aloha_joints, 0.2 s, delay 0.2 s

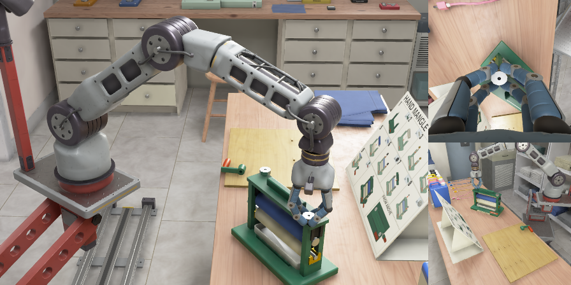R joints 82 46 66 0 69 165, 383 -684 198, -1 2 -100, -41 91 2, 2, tips 18 -10 146, 18 8 146, -18 8 146, -18 -9 146. Torso joints 404. Base. Camera -551 -1165 947, 68 55 -47, 63 -78 -1
[1.424, 0.797, 1.156, -0.008, 1.206, 2.873, 0.02, 0.018, -0.010, 0.146, 0.018, 0.008, 0.146, -0.018, 0.008, 0.146, -0.018, -0.009, 0.146, 0.404, 0.000, 0.000, 0.000]

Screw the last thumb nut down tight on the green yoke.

[1.424, 0.796, 1.158, -0.008, 1.204, 2.874, 0.14, 0.019, -0.018, 0.146, 0.018, 0.017, 0.147, -0.018, 0.018, 0.147, -0.018, -0.018, 0.147, 0.404, 0.000, 0.000, 0.000]
